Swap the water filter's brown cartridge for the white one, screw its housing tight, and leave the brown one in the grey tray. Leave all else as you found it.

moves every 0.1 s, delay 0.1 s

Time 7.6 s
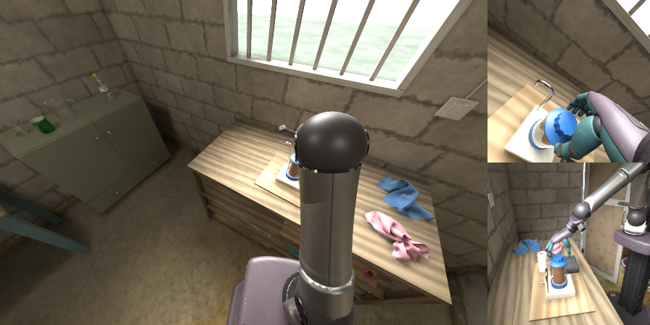C549 R568643392500600499559501581069t515505625i521589625m504589625r488590622l472592608e529542298

R501500500501545500500
R500498500501553499500
R500498500500558499500
R500499500500561499500
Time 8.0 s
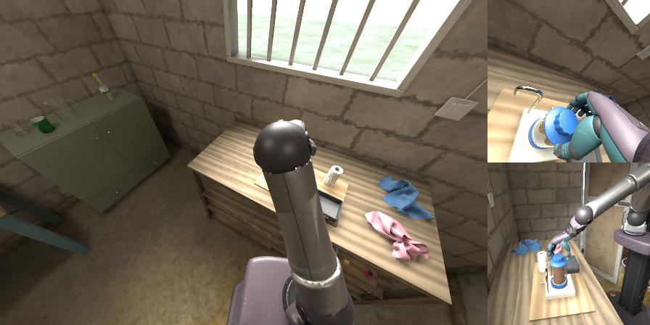C549 R568644392500600500589500546070t515504625i521590625m504589625r488590622l472592608e514551304

R501500500500561500500
R501500499500561500500
R501500499500559500500
R501500499500556501500
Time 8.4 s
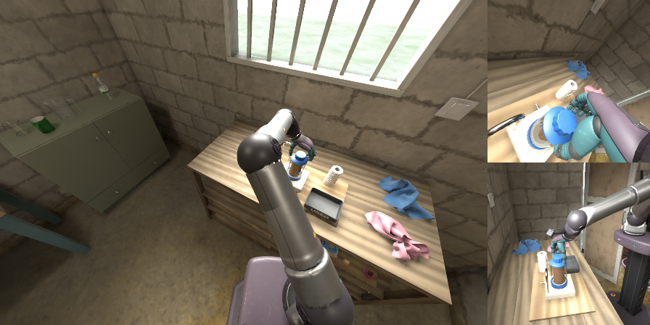C549 R568644392501600501598500479070t515504625i521590625m504589625r488590622l472592608e508567316

R502500498500547501500
R502500498499537501500
R502500498499523501500
hold
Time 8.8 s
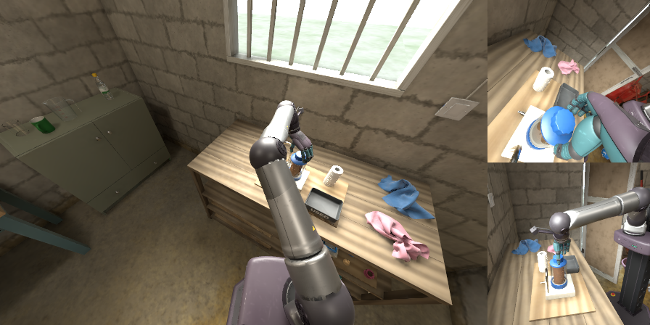C549 R568644392501600500571499429070t515504625i521590625m504589625r488590622l472592608e516579327

hold
hold
hold
R505502499t500511500i500488500m500488500r500488500l500485501
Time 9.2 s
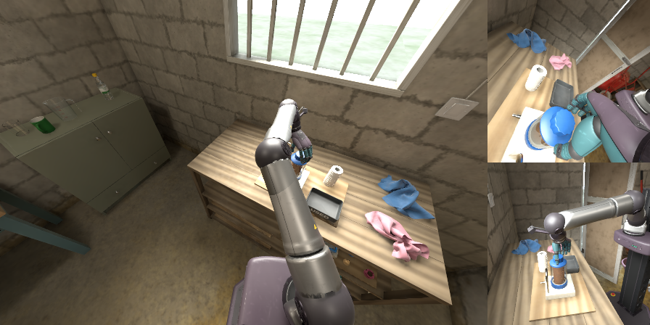C549 R568644392501600500563499423070t515504625i521590625m504589625r488590622l472592608e519581329

R507504500501499501500
R507504500t500510500i500488500m500488500r500488500l500488500
R505502500t500510500i500492500m500488500r500488500l500490500
Rt500509500i500502500m500489500r500489500l500495500
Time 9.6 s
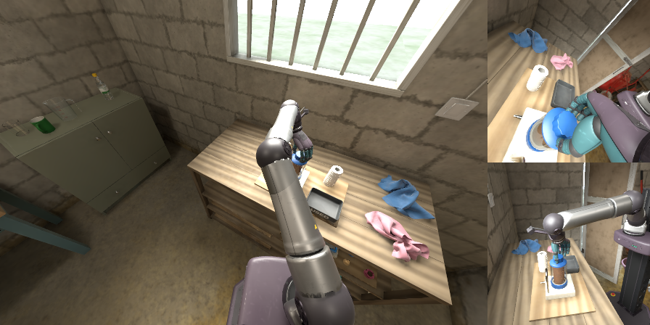C549 R569645393500600500564500423046t515516625i521578625m504576625r488576622l472576609e520581330

R501500500500498500500t500499500i500499500m500499500r500496500l500498500
R501500500500490500500t501515497i500490499m500496498
R501500499500478500500t503531491i500481496m501491496
R500500499501461500500t504542484i500477494m501487495
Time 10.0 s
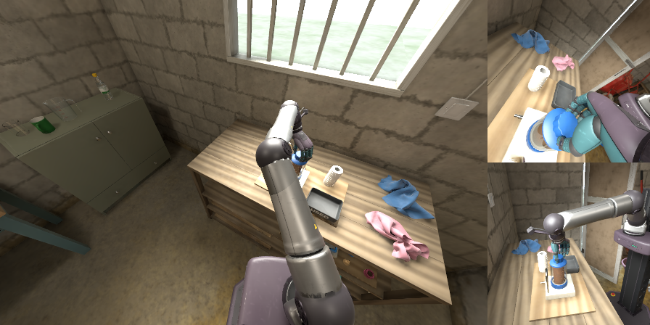C549 R570645393500600500568500426043t515518625i521577626m503575626r488570622l472572609e519581330

R501499499501447500500t502540485i500476494
R502499499501436500500t499541484i500472493m502484496r500497500l500497500
R502499500500430499500t494539485m502485496
R502499500500426499500t493540484
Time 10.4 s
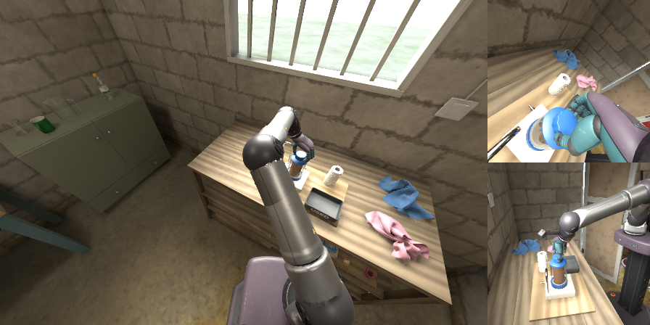C549 R570645393499600500597501475040t522520624i521577625m503573625r488568622l472570609e511570321

R501500500500426499500
R500500497501428500500t502542484i498475493
R500501497501432500500
R500500497501439500500
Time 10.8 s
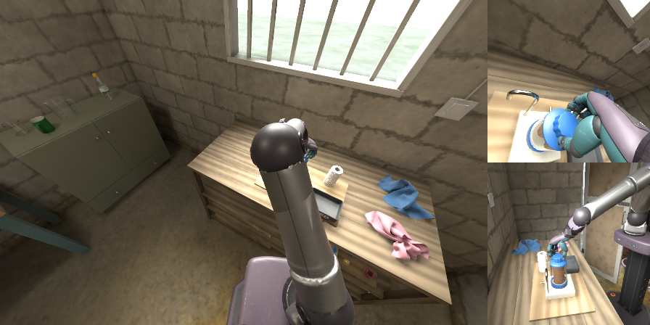C549 R570645393500600499589501546041t513519624i523575626m503574626r488567622l472569609e515552306

R500500497500446500500e577472479
R500500497500452500500e577482482
R500501497500455500500e576491485
R501500497500456501500e576498487
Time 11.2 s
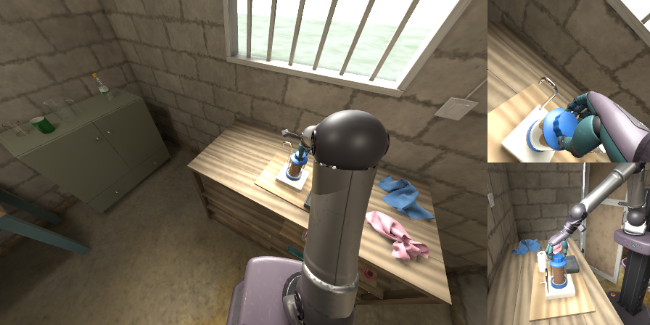C549 R570645393501600499536500593041t514519624i522575626m503574626r488567622l472569609e538541298

R501500497500456501500
R501501497500453501500e575513492
R501500497500445502500t505542484m502484495
R501500498500436502500e573534505
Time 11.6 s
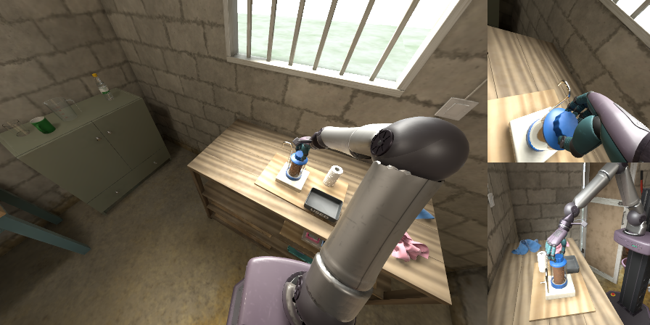C549 R570645393502600500486500599041t514520624i523576626m503574626r488567622l472569609e562542294

R501499498500430502500
R501499498500428502500
R501499498499427502500
R501499498499428501500t505541484
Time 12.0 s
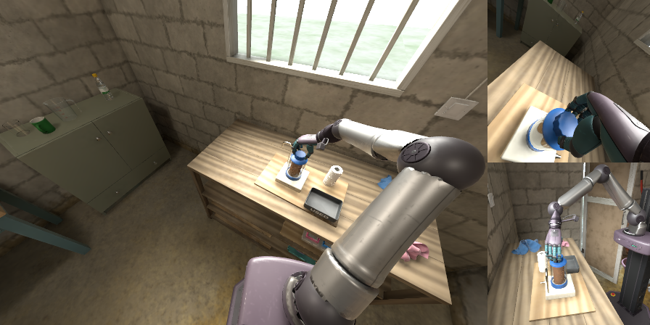C549 R569644393501600501420500560041t514519624i523576626m504574626r488567622l472569609e583553297

R501500498499430500500t504534489i497479495m501486496
R501500498500436500500t504533490
R501500498499447500500t504538487i498477494m501485495
R501500498499461500500t504542484i499474493m501484495
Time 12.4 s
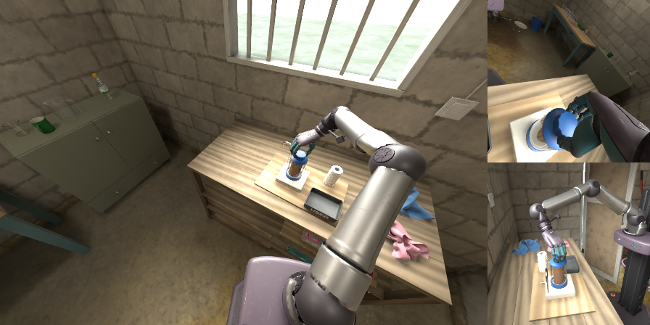C549 R570644393500600501401500486041t515519624i521576626m504574626r488567622l472569609e587572312

R501500498499477500500
hold
hold
hold
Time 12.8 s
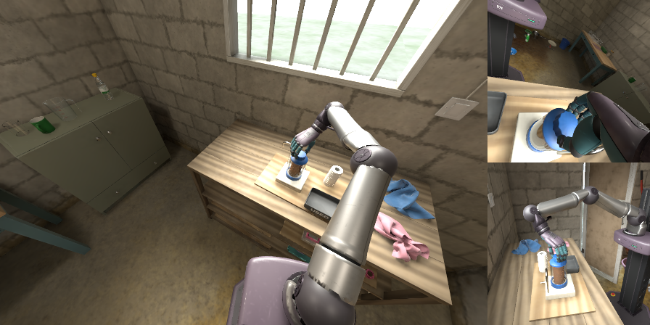C549 R570644393499600500408500460041t515519624i521576626m503574626r488567622l472569609e583580320

hold
Rt502528492i499482496m501489497
R501500497500503499500t500507499i500496499m500497499
R501500497500511499500t500499500i500502500m500501500r500502500l500502500
R501500498500520500500t500497500i500503500m500503500r500504500l500504500
R501500498500534500500t501492500i500506500m501506500r500509500l500509500
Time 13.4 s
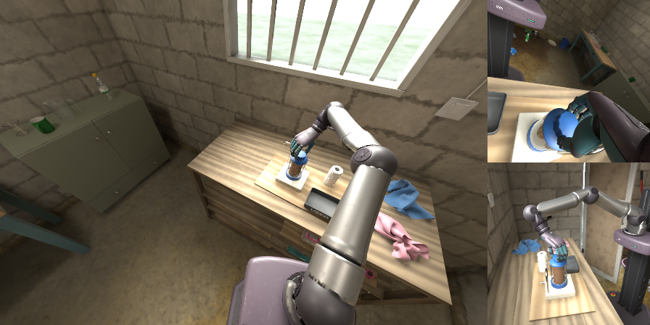C549 R570644393500600500407500463044t514518624i521578625m503576626r488568622l472569609e584579320

R501499498500546500500t502486500i500514500m501514500r500513500l501516500
R500499497500556500500t500490500i500509500m501511500r500514500
R499498497500563501500t500496500i500501500m501504500r500510500
R499499498501566501500t500501500l500503500
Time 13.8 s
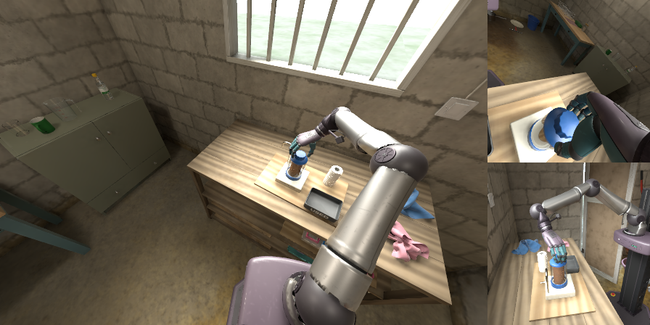C549 R570645392501600500400500498065t515507624i521588626m503586626r488579622l472583610e588569310

R499499498501568500500e475448461
R499499498501568500500
R500499498501567500500t500501500
R500499498501561500500
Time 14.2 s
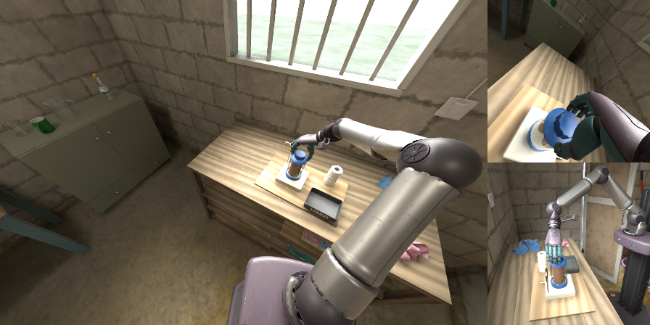C549 R569645393500600499431501573065t515507624i521586626m504587626r488586622l473589609e582553297

R500499498501555500500l500501500
R500498498501550500500
R500498499501547500500e427485507
R500497499501546499500e424493510
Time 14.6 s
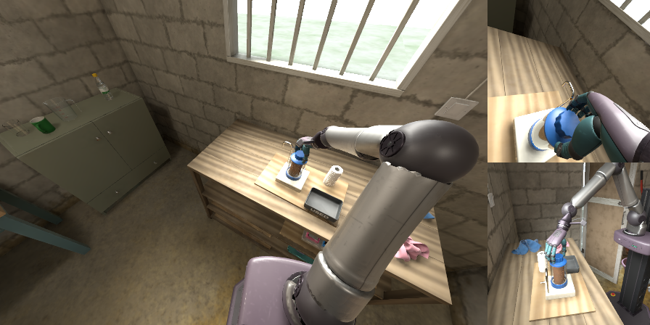C549 R569645392500600499490501599065t515507624i521586626m504587626r488586622l473588609e563542294

R500497500501545499500e423500512
R500497500501546499500e422508513
R500496500501547499500
R501496500501551499500
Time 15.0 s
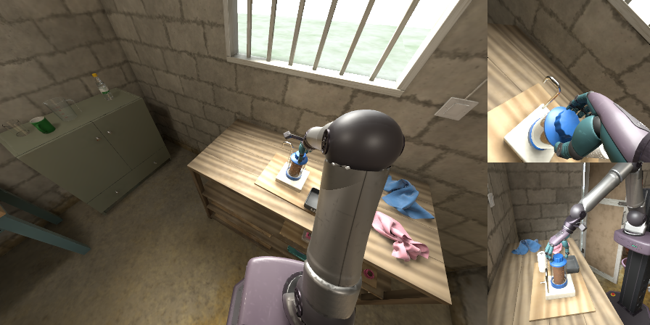C549 R569645392499600499540501592065t515507624i521586626m504587626r488586622l473588609e539541298

R501496501501557499500
R500496501501562498500
R500496501501566498500
R500497500500567499500
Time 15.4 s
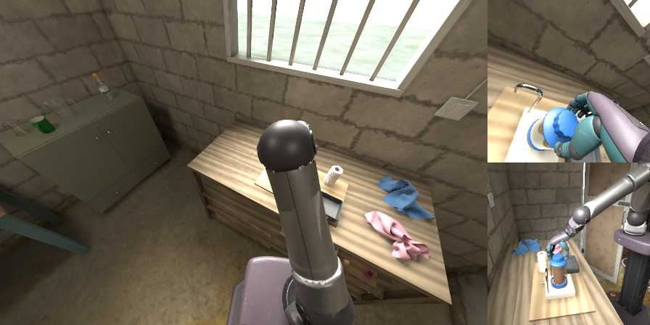C549 R570645392499600499581502559065t515507624i521586626m504587626r488586622l473588609e515551305

R500498499500567499500
R501499499500566500500
R501500499500565499500
R501500499500559500500
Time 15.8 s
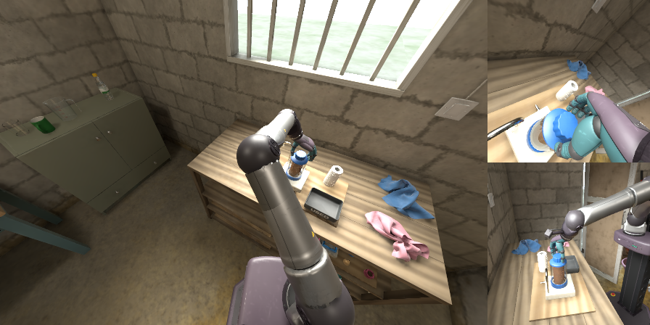C549 R570644393500600500599500488065t515507624i521586626m504587626r488586622l473588609e507569318

R500500498500549500500
R501500498499536501500
R501499497499521501500
hold
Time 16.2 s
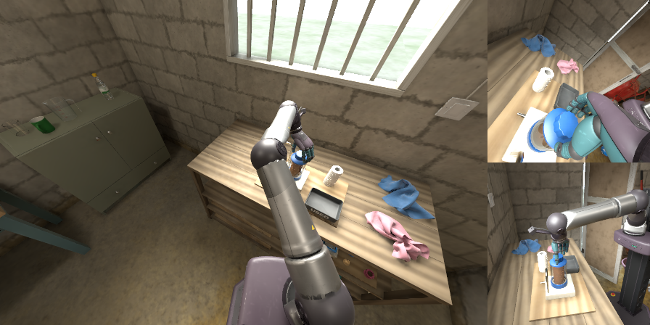C549 R570644393501600500569500427065t515507624i521586626m504587626r488586622l473588609e517581329

hold
hold
R501500499
Rt500504500i500498500m500496500r500497500l500499500
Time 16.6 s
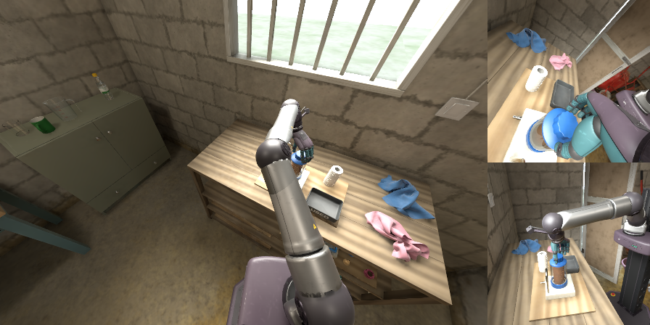C549 R570644393500600500563500422065t515507624i521586626m504587626r488586622l473588609e520582330

Rt500512500i500489500m500488500r500488500l500490500
R501500499501499500500t500512500m500488500
R501500499501498500500t500511500i500489499m500487499r500488500
Rt500502500i500497499m500495499r500494500l499494499
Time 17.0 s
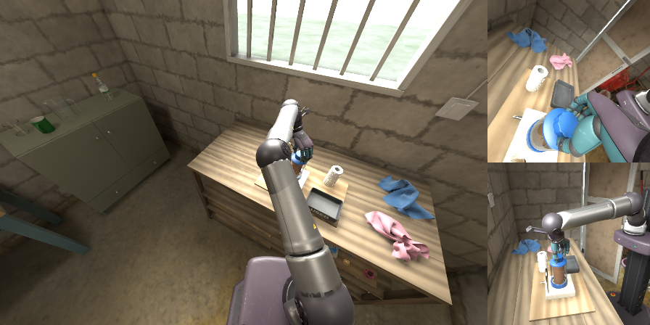C549 R570645393500600500563500422045t515517625i521577626m504576626r488575622l473578610e520583330

R500499499t501511498i500493499
Rt502529492i500485497m500493497
R500499499500492500500t504542484i499477494m500488496
R501499499500481500500t503540485i499476494
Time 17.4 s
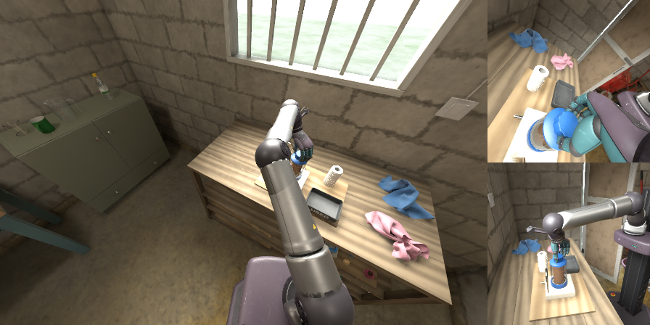C549 R570645393500600500564500423042t516519624i521577625m504576625r488571622l472573609e519582330

R501498498500465500500t503540485i499473493m501484496r500498500l500497500
R501498498500450500500
R501498498500439500500
R501498498500432499500
